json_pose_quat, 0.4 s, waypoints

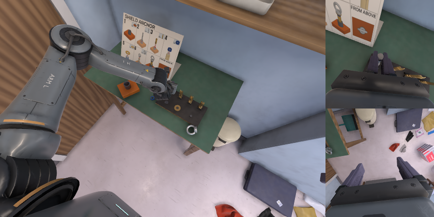R 448 -437 333, 1 1 -100, 1 -100 -1, 94. L 615 240 121, 71 18 -68, 25 -97 0, 15. Base. Head 33 66. Camera 210 32 770, 34 22 -91, 54 -84 0
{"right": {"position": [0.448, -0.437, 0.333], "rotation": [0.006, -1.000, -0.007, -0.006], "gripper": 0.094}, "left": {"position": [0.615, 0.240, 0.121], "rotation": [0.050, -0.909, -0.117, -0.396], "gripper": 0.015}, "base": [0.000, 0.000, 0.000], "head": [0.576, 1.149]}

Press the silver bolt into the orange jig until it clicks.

{"left": {"position": [0.590, 0.294, 0.155], "rotation": [0.071, -0.902, -0.166, -0.392], "gripper": 0.000}}
